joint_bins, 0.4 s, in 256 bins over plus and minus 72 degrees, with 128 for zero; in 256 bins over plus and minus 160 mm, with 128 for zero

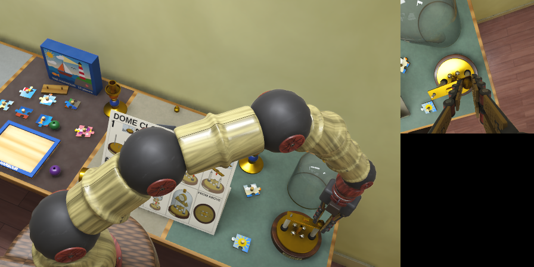R joints 63 48 21 71 0 40 144, 348 -616 138, 0 0 -100, -46 -89 0, 20. Torso joints 388. Base. Camera -265 -241 1245, 61 3 -79, 15 -98 9

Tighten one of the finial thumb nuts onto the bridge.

128 128 128 128 128 128 161 68 128 128 128 128
